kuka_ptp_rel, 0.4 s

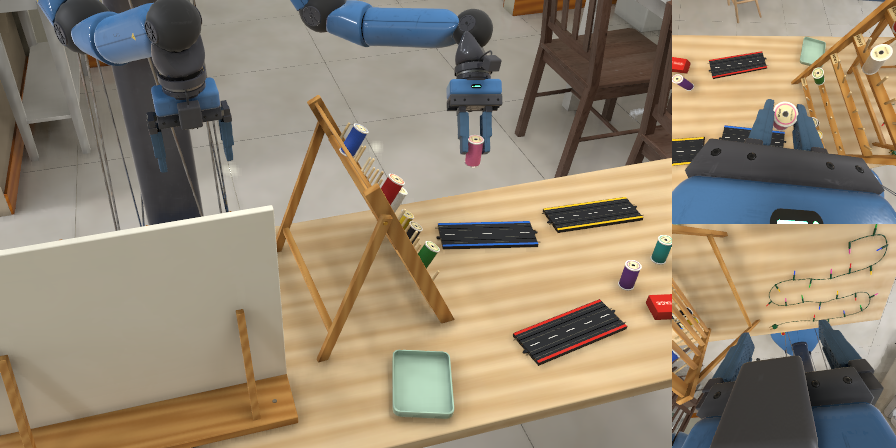R joints -26 47 69 0 -115 26, 611 46 346, 0 0 -100, 0 -100 0, 94. L joints 46 30 69 40 -79 116, 604 552 256, 68 -21 -71, -29 -96 0, 29. Torso joints 806. Base. Camera 1564 -7 985, -73 22 -65, 29 96 0

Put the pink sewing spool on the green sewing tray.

R: PTP_REL {A1 0.08, A2 -0.07, A3 0.14, A4 0.04, A5 -0.05, A6 -0.06}
L: PTP_REL {A1 -0.06, A2 -0.10, A3 0.25, A4 -0.06, A5 -0.06, A6 0.12}
L: GRIP(19.3)
SET_base({forward -10.8, left 38.7, turn_left -3.76})
